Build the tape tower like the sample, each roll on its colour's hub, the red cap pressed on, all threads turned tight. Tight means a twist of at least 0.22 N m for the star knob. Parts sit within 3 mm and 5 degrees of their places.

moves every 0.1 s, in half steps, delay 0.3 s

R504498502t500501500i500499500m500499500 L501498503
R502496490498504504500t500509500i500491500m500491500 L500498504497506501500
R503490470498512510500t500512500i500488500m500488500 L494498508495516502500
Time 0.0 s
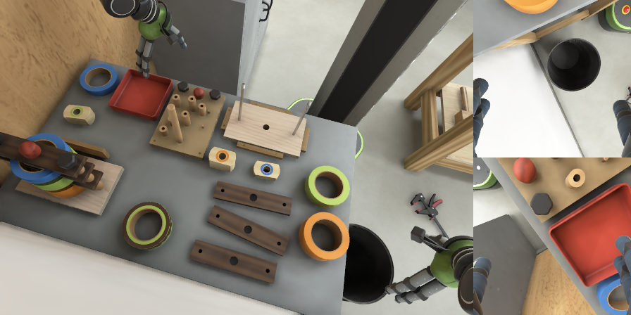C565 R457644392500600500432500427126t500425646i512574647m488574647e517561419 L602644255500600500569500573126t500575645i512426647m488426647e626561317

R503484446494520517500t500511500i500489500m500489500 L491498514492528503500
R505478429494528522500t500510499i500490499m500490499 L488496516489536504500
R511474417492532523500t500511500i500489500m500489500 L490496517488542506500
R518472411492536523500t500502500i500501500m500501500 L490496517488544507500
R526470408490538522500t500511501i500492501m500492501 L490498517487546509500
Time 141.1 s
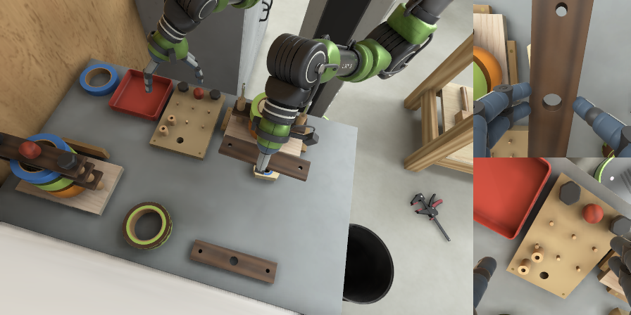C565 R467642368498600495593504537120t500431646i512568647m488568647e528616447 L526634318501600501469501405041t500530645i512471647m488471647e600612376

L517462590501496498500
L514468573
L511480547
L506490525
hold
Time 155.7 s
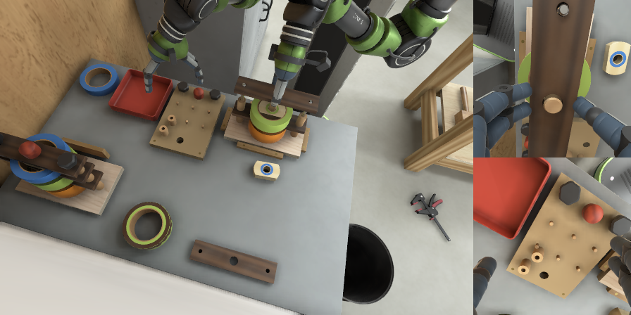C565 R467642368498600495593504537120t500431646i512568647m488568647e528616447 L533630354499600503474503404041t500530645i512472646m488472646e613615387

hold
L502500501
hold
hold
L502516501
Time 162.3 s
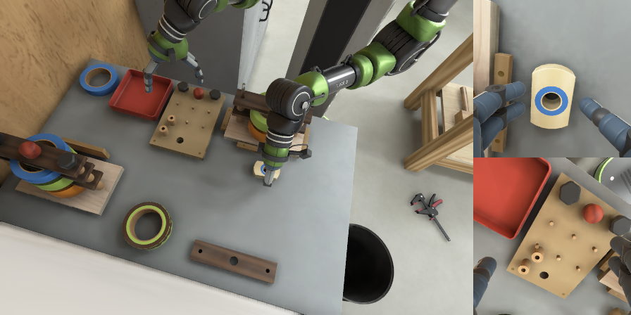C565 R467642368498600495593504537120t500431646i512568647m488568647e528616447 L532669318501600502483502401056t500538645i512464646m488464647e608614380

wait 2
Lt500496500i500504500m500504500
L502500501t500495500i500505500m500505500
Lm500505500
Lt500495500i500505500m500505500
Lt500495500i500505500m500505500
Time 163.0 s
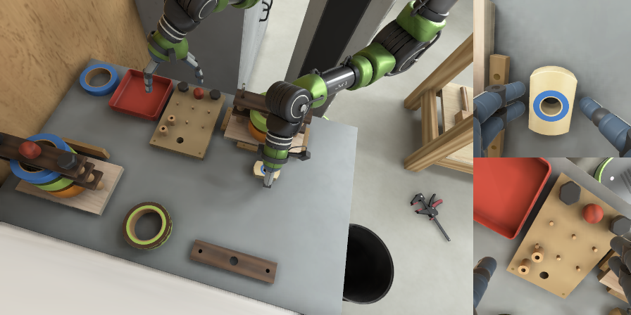C565 R467642368498600495593504537120t500431646i512568647m488568647e528616447 L532670318501600502483502401054t500536645i512465646m488465647e608614380

Lt500495500i500505500m500505500
Lt500495500i500505500m500505500
Lt500497499i500502499m500503499
Lt500489497i500508498m500508498
Lt500481494i500514496m500514496
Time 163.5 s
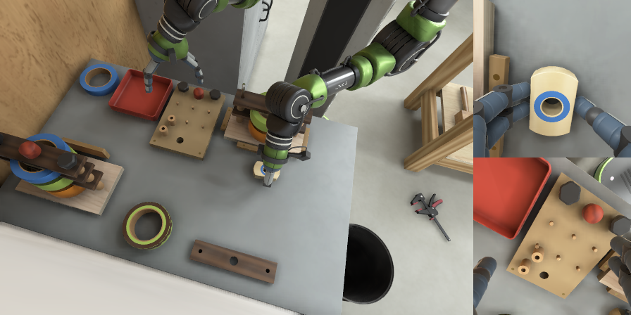C565 R467642368498600495593504537120t500431646i512568647m488568647e528616447 L532670318501600502483502401041t500530646i512472647m488472647e608614380

Lt500478492i500516495m500517495
L501494503t500479493i500517496m500518495
L501468503
L500434504
L501398507i500518495
L503376512
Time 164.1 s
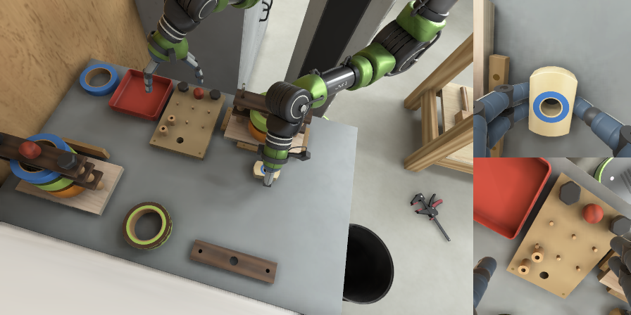C565 R467642368498600495593504537120t500431646i512568647m488568647e528616447 L532670318501600502483502401038t500527644i512472646m488472646e608614380

L503364521500502500500
L504362533500504500500
L504366548500506500500
L505374564500508500500
L506390587502508501500
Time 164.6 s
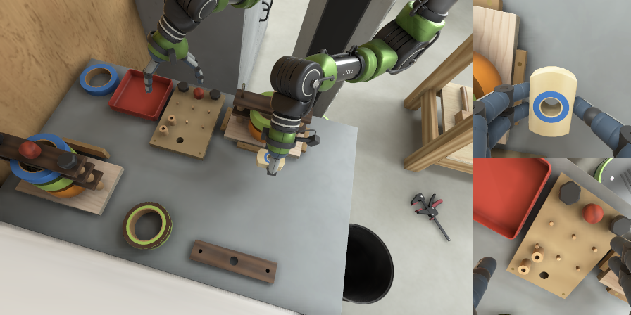C565 R467642368498600495593504537120t500431646i512568647m488568647e528616447 L532648320500600502483502402038t500527644i512472646m488472646e606614380

L508408605502510501500
L507430616
L507448616501508498500
L506478600
L505502578501504498500
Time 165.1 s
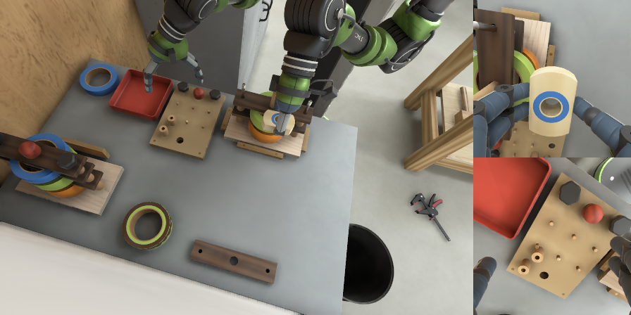C565 R467642368498600495593504537120t500431646i512568647m488568647e528616447 L533624336500600502477501403038t500527644i512472646m488472646e605614382

L505512546
L503508521
hold
hold
hold
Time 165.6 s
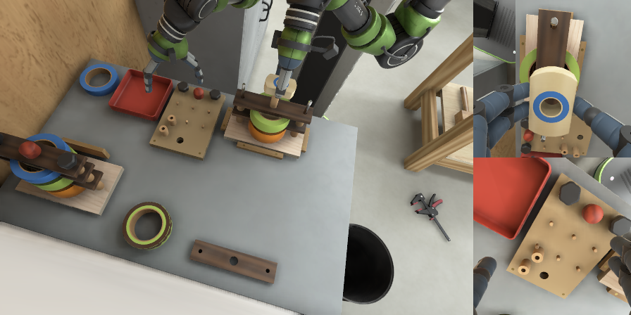C565 R467642368498600495593504537120t500431646i512568647m488568647e528616447 L534621353500600501474501403038t500527644i512472646m488472646e607615386

hold
L501502503
L501506503503502499500
L501510503504502497500
L500512500502504496500
L500512500502502496500
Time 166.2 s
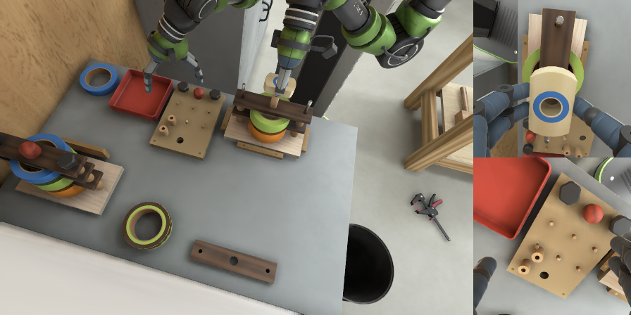C565 R467642368498600495593504537120t500431646i512568647m488568647e528616447 L534621354501600502474502403038t500527644i512472646m488472646e607615386

L500514500
L502512501
L502512501
L504510502
hold
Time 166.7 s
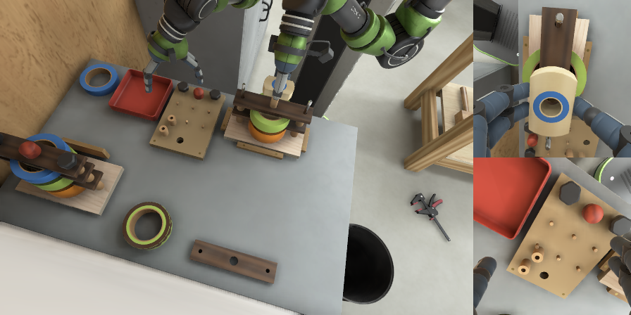C565 R467642368498600495593504537120t500431646i512568647m488568647e528616447 L533624353503600504473504404038t500527644i512472646m488472646e607615385

hold
hold
hold
L501518503
L501536503
L502550501
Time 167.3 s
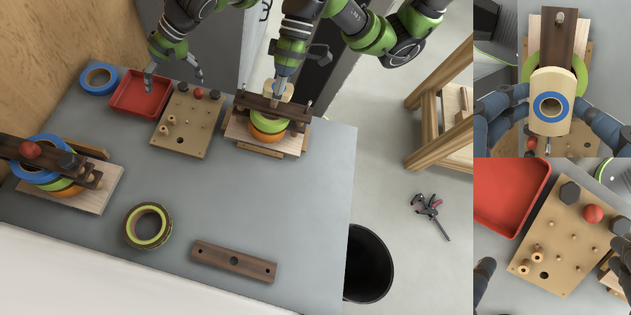C565 R467642368498600495593504537120t500431646i512568647m488568647e528616447 L534626354503600504473504404038t500527644i512472646m488472646e608615386

L502550501
L502542501
L502532501
L502522501
L502514501
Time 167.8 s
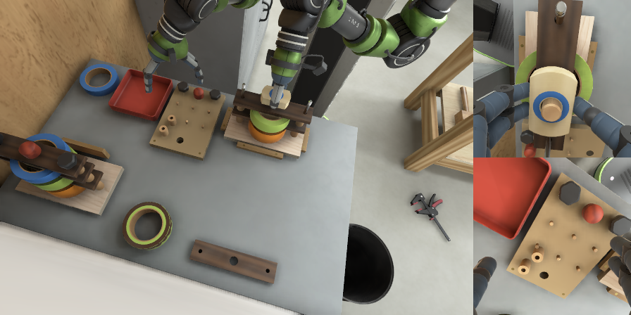C565 R467642368498600495593504537120t500431646i512568647m488568647e528616447 L534634354503600504473505404038t500527644i512472646m488472646e612615387

hold
L502502501t500481495
hold
hold
hold
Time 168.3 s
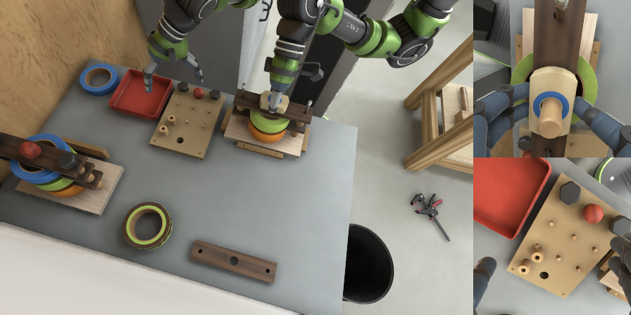C565 R467642368498600495593504537120t500431646i512568647m488568647e528616447 L533638354503600504473504404038t500527644i512472646m488472646e614615387

hold
L502502501
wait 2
L502500501t500485496i500514496m500514496
Lt500495499i500505499m500505499
L502498501t500501500i500499500m500499500
Lt500502500i500498500m500498500
Lt500503500i500497500m500497500
Lt500504500i500496500m500496500
Lt500505500i500495500m500495500
hold
Li500498500m500498500
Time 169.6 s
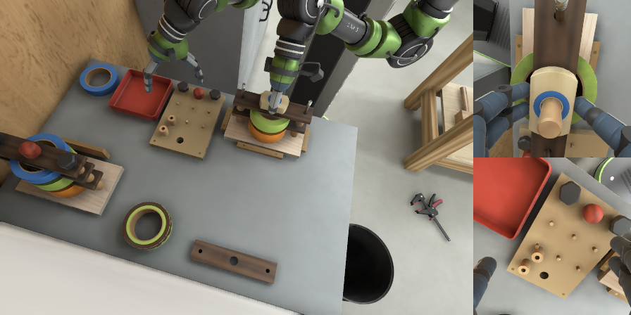C565 R467642368498600495593504537120t500431646i512568647m488568647e528616447 L534638353503600504473504404044t500531645i512470646m488470647e614615387

R500504496t500508500i500492500m500493500 L502484501
R497512488501502498500t500512500i500489500m500489500 L502454501
R493524477504504497500t500512500i500489500m500489500 L508424493
R490532469504506495500t500511499i500489499m500490499 L520406476500498500500
R487538461504506495500t500511500i500489500m500490500 L538416452499494502500
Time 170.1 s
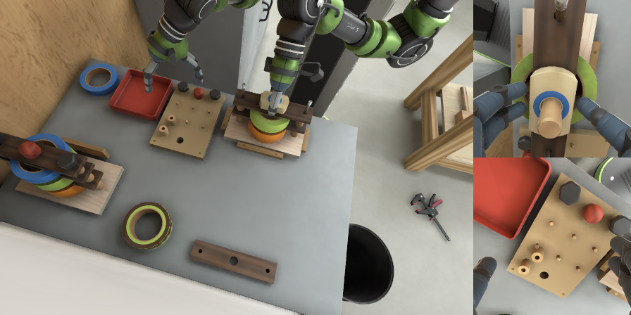C565 R467642368498600495593504537113t500435646i512565647m488564647e528616446 L534636354503600504473504404052t500535645i512466646m488466647e613615387

R487540458505508494500t500512500i500489500m500489500 L556448423496486503500
R488540459504508495500t500513500i500488500m500488500 L573486402496480503500
R489536462504508495500t500512500i500488500m500489500 L580514392496476505500
R491532467504506495500t500512500i500488500m500489500 L583528391496474505500
R491528472t500512500i500488500m500488500 L581532390493470506500
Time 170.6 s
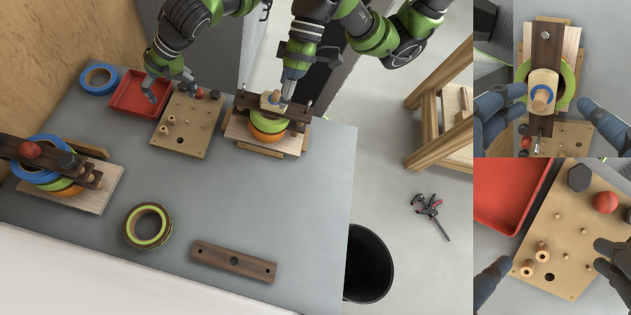C565 R465649361501600499595499533078t500452646i512548647m488548647e523614438 L539621345501600503477503403052t500535645i512466646m488466647e610615384

R494520480t500512500i500488500m500488500 L581534390491468505500
R498512490500502500500t500511500i500488500m500488500 L579536389491466505500
Rt500505500i500495500m500495500 L580536392491466505500
Rt500504500i500495500m500494500 L580538392491466505500
R502498501500500500500t500503499m500498499 L580536392491468505500
